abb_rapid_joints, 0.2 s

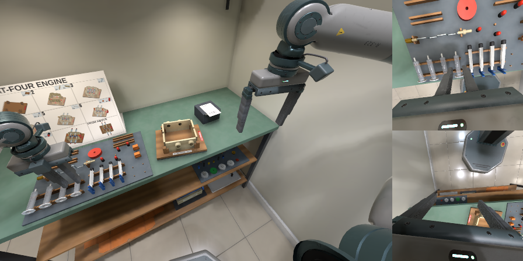R joints 120 60 -95 128 -65 97 -111, 431 -295 273, 0 0 -100, 0 100 0, 128. L joints 88 66 -92 121 87 -87 -113, 496 363 72, 0 -1 -100, 21 -98 0, 29. Torso joints 645. Base. Head -13 43. Camera 135 -19 575, 71 -17 -68, -23 -97 0
T_ROB_R: MoveAbsJ [119.6,60.2,-94.7,128.3,-65.4,97.3,-110.9], vmax, fine, tool0;
T_ROB_R: g_MoveTo 128.0;
T_ROB_L: MoveAbsJ [87.8,66.3,-91.9,120.8,87.5,-86.9,-113.1], vmax, fine, tool0;
T_ROB_L: g_MoveTo 29.3;
Set_torso [644.7];
Set_base [0.0,0.0,0.0];
Set_head [-13.2,43.0];

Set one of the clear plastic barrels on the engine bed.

T_ROB_L: MoveAbsJ [86.1,66.1,-92.6,120.6,85.7,-85.3,-112.9], vmax, fine, tool0;
